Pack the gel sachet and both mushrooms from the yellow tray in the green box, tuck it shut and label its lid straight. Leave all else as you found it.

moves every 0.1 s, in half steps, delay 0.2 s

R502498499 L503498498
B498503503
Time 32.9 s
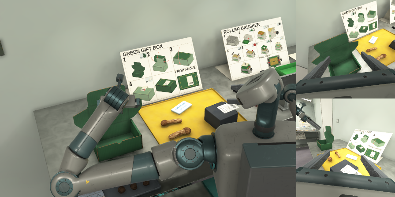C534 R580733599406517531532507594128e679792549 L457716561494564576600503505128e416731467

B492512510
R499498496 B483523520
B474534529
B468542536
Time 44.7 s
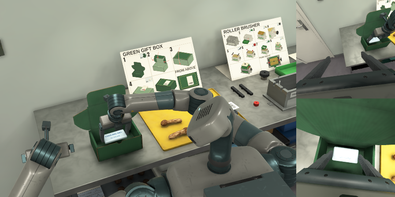C534 R445769571485591537592500538106e540713554 L399716491475564572595503530128e383731390

R498520508
R499510503
R501502502500500500514
hold
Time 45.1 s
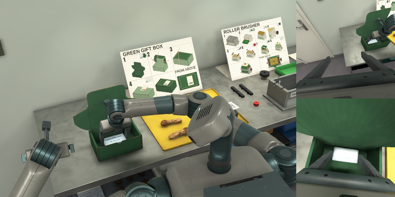C534 R444774573485591538592500538106e540716554 L399716491475564572595503530128e383731390

hold
hold
hold
hold
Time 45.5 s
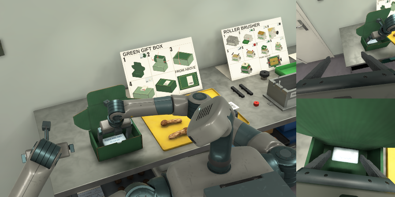C534 R444774573485591538592500538120e540716554 L399716491475564572595503530128e383731390

R504486492
R506472488
R511448478
R516426470
R517410461
R519402460
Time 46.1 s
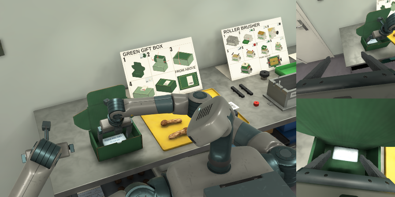C534 R445769571485591538592500538120e540712554 L399716491475564572595503530128e383731390

R520402459500498500500
R521408464499492498500
R524424471501482497500
R531440481499472496460
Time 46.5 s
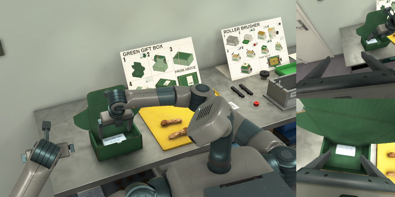C534 R448752564484591538592500539120e542703554 L399716491475564572595503530128e383731390

R536456492500462493460
R543470502500458493460
R551480513502454492460
R561488521502454492500
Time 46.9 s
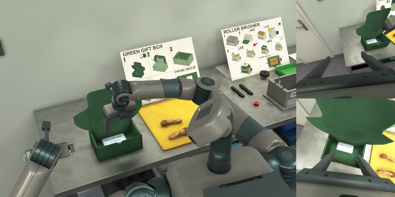C534 R452744562481592535584497554080e548698557 L399716491475564572595503530128e383731390

R569494530502454489500
R578502536502454489500
R584508544502454489500
R591514551502454489500
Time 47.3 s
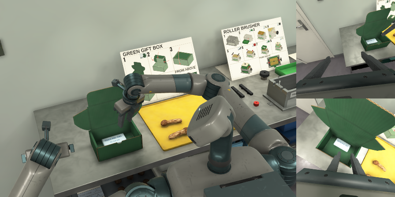C534 R462742566477592530567492574039e561699563 L399716491475564572595503530128e383731390

R599518558504456488500
R604522562505456489500
R607526567505456489500
R607530570504456488500
